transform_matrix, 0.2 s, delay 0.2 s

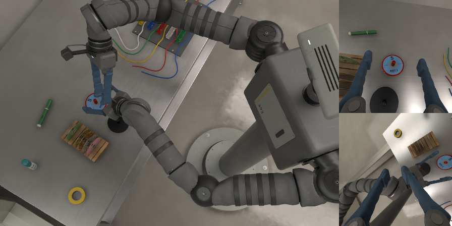R 591 -222 360, 23 51 -83, 29 -85 -44, 30. L 617 -329 114, 46 -64 -62, -82 -58 -1, 115. Camera 560 186 1299, -15 -29 -94, -94 33 4
right matrix: 0.929 0.293 0.227 0.591 0.145 -0.851 0.505 -0.222 0.341 -0.436 -0.833 0.360; gripper: 0.030
left matrix: 0.353 -0.817 0.457 0.617 -0.507 -0.577 -0.640 -0.329 0.786 -0.006 -0.618 0.114; gripper: 0.115

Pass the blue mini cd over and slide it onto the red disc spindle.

left matrix: 0.354 -0.819 0.451 0.611 -0.510 -0.574 -0.641 -0.322 0.784 -0.003 -0.621 0.132
